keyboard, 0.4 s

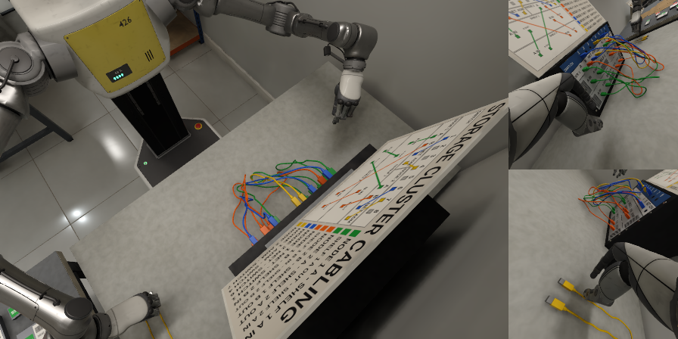R -313 864 -81, 8 99 -13, 84 0 54, 14, tips 15 29 134, 16 72 135, 7 47 80, -11 43 71. L 262 749 496, -8 97 -24, 11 25 96, 14, tips 15 -29 134, 17 -71 136, 7 -47 80, -11 -43 71. Base. Camera 941, -1 93 38, 100 1 0

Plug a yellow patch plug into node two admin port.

R> a4 f9 w2 q1 L> x1
